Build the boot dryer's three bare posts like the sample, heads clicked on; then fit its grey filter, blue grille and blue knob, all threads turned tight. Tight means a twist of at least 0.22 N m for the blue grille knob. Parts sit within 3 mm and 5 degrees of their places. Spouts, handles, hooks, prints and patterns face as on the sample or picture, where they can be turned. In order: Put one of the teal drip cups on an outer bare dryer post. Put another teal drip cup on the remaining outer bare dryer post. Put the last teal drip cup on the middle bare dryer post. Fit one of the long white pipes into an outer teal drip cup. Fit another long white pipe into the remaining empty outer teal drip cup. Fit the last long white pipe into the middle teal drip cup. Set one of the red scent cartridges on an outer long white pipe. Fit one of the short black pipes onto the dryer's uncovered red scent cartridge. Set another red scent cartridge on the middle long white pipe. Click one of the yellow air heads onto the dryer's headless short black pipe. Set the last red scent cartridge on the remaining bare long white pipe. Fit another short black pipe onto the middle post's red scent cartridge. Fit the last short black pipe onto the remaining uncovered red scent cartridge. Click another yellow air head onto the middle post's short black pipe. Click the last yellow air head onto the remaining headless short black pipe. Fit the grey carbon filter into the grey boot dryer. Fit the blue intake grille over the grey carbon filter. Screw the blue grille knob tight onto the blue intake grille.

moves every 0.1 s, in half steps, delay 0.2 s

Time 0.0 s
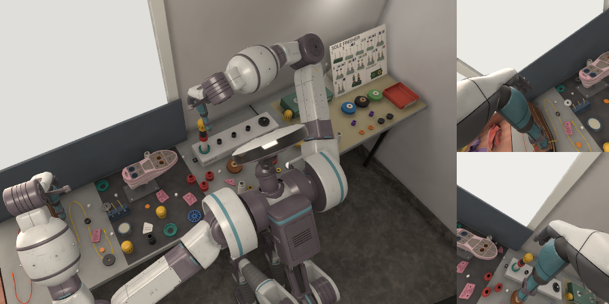C555 R472740466500600500454500589119t521486652i530630654m506630655e572706514 L349762388500600500546500411119t521514652i530370654m506370654e398784292

hold
R500496500 L500498500
R500490500e493502505 L501490498e496500507
R501478498e487500507 L501478498e493496512
R501470498e487492507 L500468500e492484511
R501462498e489482503 L500462500e493474510
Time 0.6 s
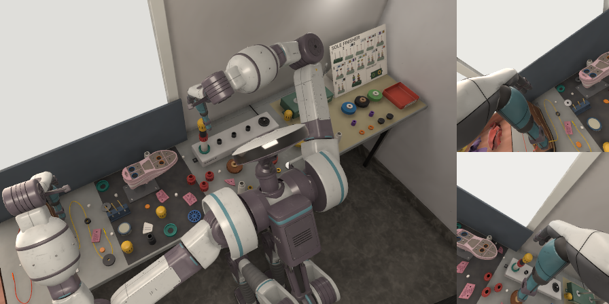C555 R472739466500600500454500589119t521486652i530630654m506630655e572706514 L350760388500600500546500411119t521514652i530370654m506370654e398784293

R501452498e491474500 L501452498e493466510
R501444498502500501500e492470498 L501444498e491462513
R500444500e492470498 L500442500502500501500e491460513
R500450500e495468497 L499448502e494460508
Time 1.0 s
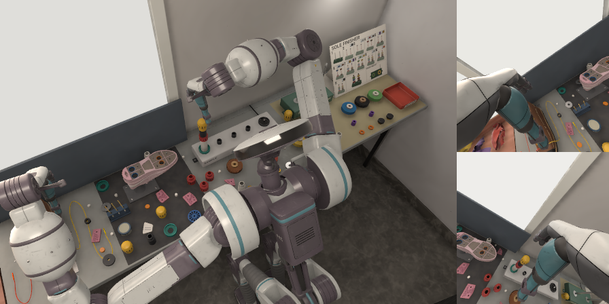C555 R473730466500600500454500589119t521486652i530630654m506630655e569702515 L350751388500600500546500411119t521514652i530370654m506370654e396779295

R500458500e496468498 L500456500e496462507
R500458500e497466496 L500458500e497462505
R500454500e497466496 L500456500e497460505
R500456500e499466497 L500458500e497462505
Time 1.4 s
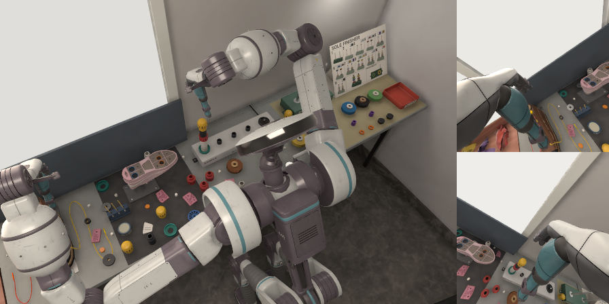C555 R473719466500600501454499589119t521486652i530630654m506630655e568696515 L350741388500600501546500411119t521514652i530370654m506370654e394771297

R500456500e499464497 L500456500e497460505
R500454500e499462497 L500454500e498458504
R500452500e500462496 L500452500e498456504
R500456500e500464496 L501454498e498460504
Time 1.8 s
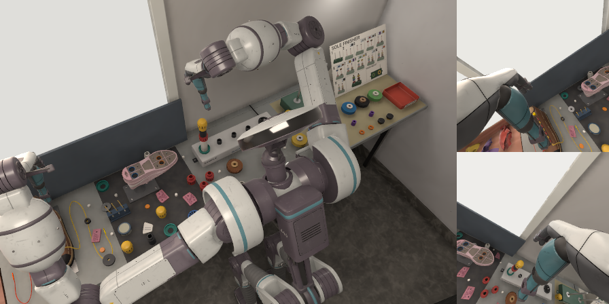C555 R473710466500600501454499589119t521486652i530630654m506630655e568689514 L350731388500600501546501411119t521514652i530370654m506370654e394763298

R500456500e500464496 L501456498e498462504
R500458500e500464496 L500458500e499462502
R501458498e500464496 L500458500e499460502
R501458498e500464496 L500458500e499460502
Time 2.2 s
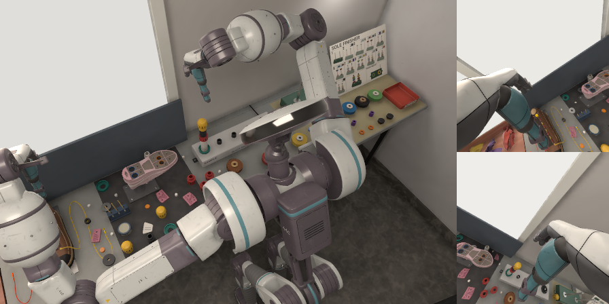C555 R473700466500600501454499589119t521486652i530630654m506630655e568681513 L350722387500600501546501411119t521514652i530370654m506370654e393754299

R500454500e501462494 L500454500e499458502
R500458500e501462494 L500456500e500458500
R500458500e504462493 L500456500e501458498
R500460500e504464493 L500458500e501460498
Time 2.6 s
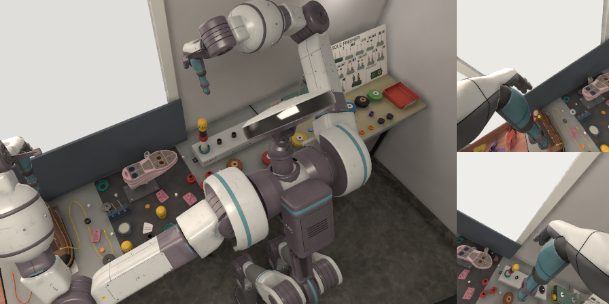C555 R473691466500600501454499589119t521486652i530630654m506630655e568673512 L350713387500600501546501411119t521514652i530370654m506370654e393746300

R500460500e502468492 L500460500e502462501
R500464500e504468493 L500462500e503462499
R499470502e506470492 L499470502e505464496
R498484504e502486496 L499484502e504476497
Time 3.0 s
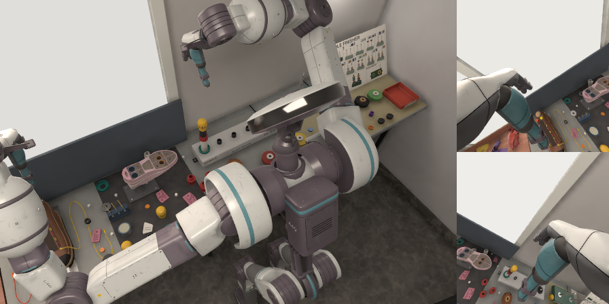C555 R473682465500600501454499589119t521486652i530630654m506630655e569666511 L350704387500600501546501411119t521514652i530370654m506370654e393737300

R497494505498500499500e495504502 L498494504498500499500e500490504
R497502505e494512503 L498500504
Re496508503 L498500504
hold
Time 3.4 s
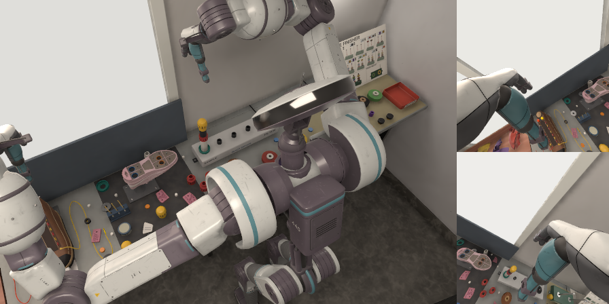C555 R473680466500600500454500589119t521486652i530630654m506630655e569663510 L350701388501600500546499411119t521514652i530370654m506370654e394732299

hold
hold
B497499500
B488497501
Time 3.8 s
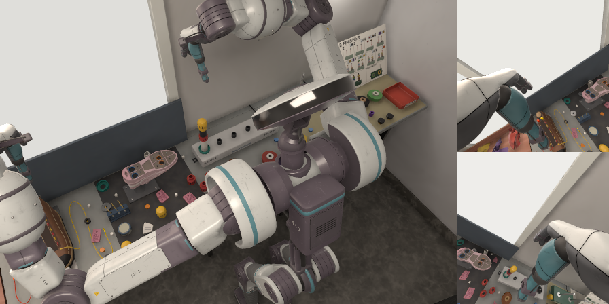C555 R472680466500600500454500589119t521486652i530630654m506630655e569664510 L349702388501600500546499411119t521514652i530370654m506370654e394732300

R501498498 B474493503
B459489505
B448486506
B441484507
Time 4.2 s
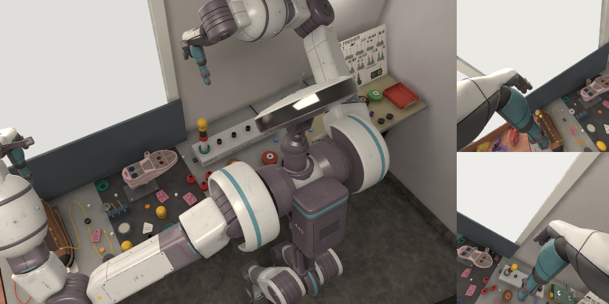C555 R475681463501600499453501588119t521486652i530630654m506630655e571664507 L352703384501600499547498412119t521514652i530370654m506370654e397731296

B440483507
B443484507
B450486506
B461490504
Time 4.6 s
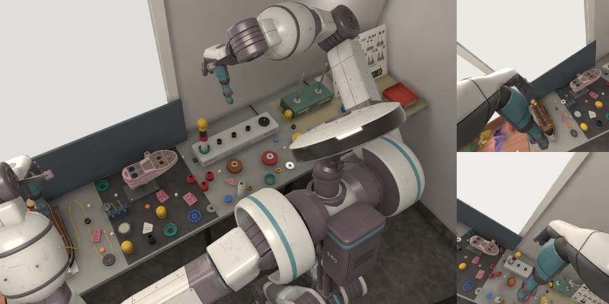C555 R493679440500600500452500587119t521486652i530630654m506630655e585664490 L372701359500600500549500413119t521514652i530370654m506370654e415731275

B475493503
B489497501
hold
hold
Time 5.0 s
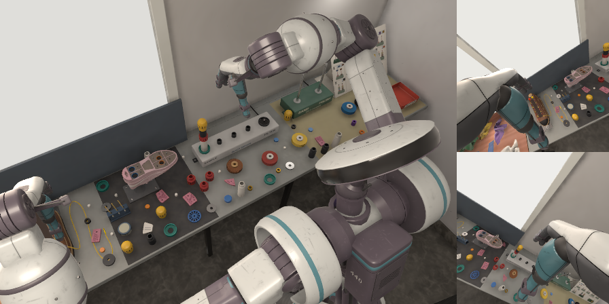C555 R502679428500600500451500587119t521486652i530630654m506630655e596664477 L383701345500600500550500413119t521514652i530370654m506370654e428732260

hold
hold
hold
hold
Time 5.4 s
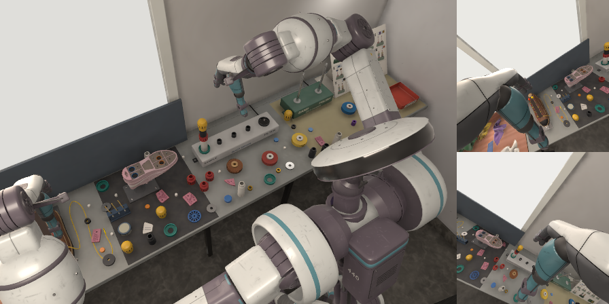C555 R500680431501600500451501587119t521486652i530630654m506630655e596664477 L380702348501600499549499413119t521514652i530370654m506370654e429732260

hold
hold
hold
hold
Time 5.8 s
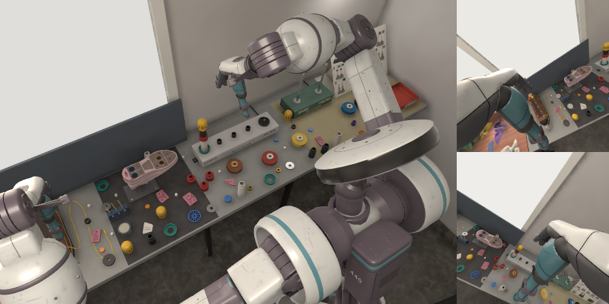C555 R502680429500600500451500587119t521486652i530630654m506630655e596664477 L382701346500600500550500413119t521514652i530370654m506370654e429731260

hold
L503500502
L501506510499502502500
R499502502 L500512521499506502500
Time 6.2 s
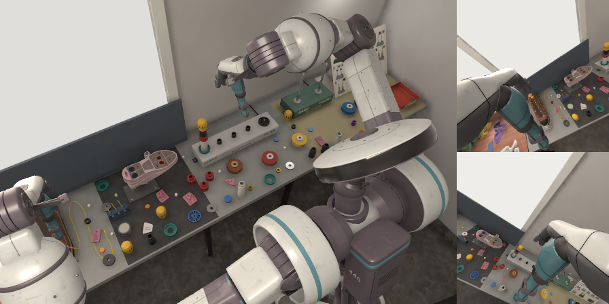C555 R501680429500600500451500587119t521486652i530630654m506630655e596664477 L381701347501600500550500413119t521514652i530370654m506370654e429731260

L501516531499508502500
L503520539498510503500e495498509
L505522544498512503500e494498510
L506526550498514503500e494496510
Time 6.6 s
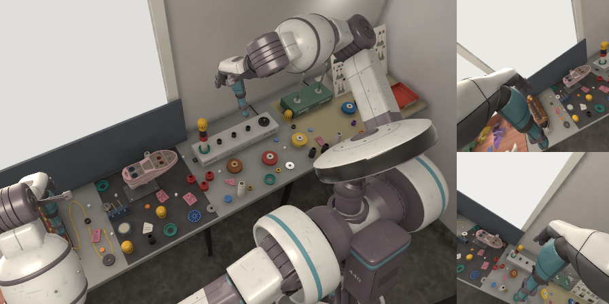C555 R501680429500600500451500587119t521486652i530630654m506630655e596664477 L382704352499600499546499411119t521514652i530370654m506370654e428731260

L509534556498514503500e495496509
L511540562497516505500e494496510
L515546566498518503500e493498512
L517550570500520504500e494496510
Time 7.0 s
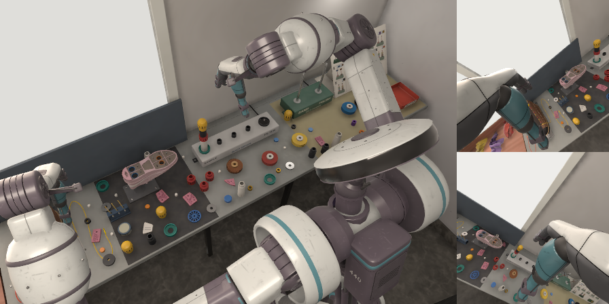C555 R501680429500600500451500587119t521486652i530630654m506630655e596664477 L383710362496600497537498407119t521514652i530370654m506370654e427729262

L522558570500522504500e494496510
L525562570498522503500e493494512
L529570570498522503500e493496512
L532572569500524504500e495496509
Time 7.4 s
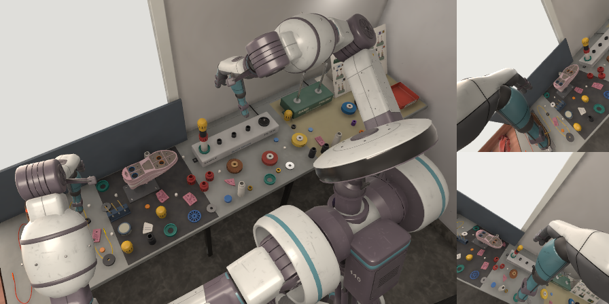C555 R501680429500600500451500587119t521486652i530630654m506630655e596664477 L387721377493600495523497403119t521514652i530370654m506370654e426727264

L536580565501524503500e496498507
L538582561500524500500e495498509
L541588556500524500500e495502513
L543590550500522500500e496502511
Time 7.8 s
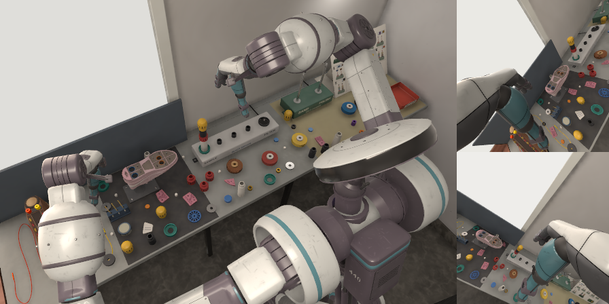C555 R501680429500600500451500587119t521486652i530630654m506630655e596664477 L393737390489599495507496400119t521514652i530370654m506370654e424725266

L547594543501522498500e497498505
L549596535502522497500e498496503
L550596529502520497500e498494503
L548594521502518497500e499486497
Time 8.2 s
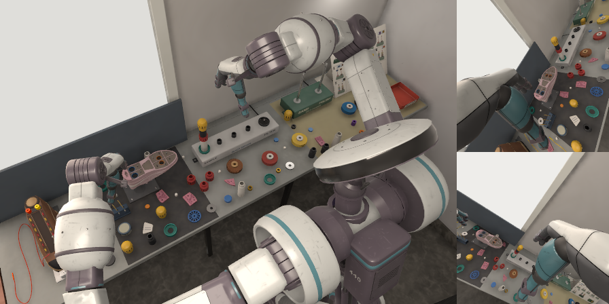C555 R501680429500600500451500587119t521486652i530630654m506630655e596664477 L402756400489599495491494401119t521514652i530370654m506370654e423723268

L549596512500516496500e498486499
L550590506502516497500e499484497
L548588500503514495500e500484496
L545584494501512494500e500486496
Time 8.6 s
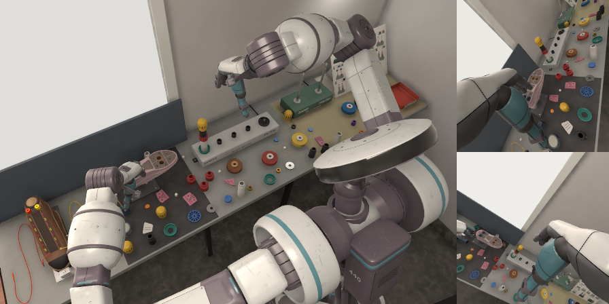C555 R501680429500600500451500587119t521486652i530630654m506630655e596664477 L412775404491600497478495403119t521514652i530370654m506370654e423722269

L544578488501512494500e500486496
L543574486501510494500e500488496
L540568484501508494500
L534560481502506497500
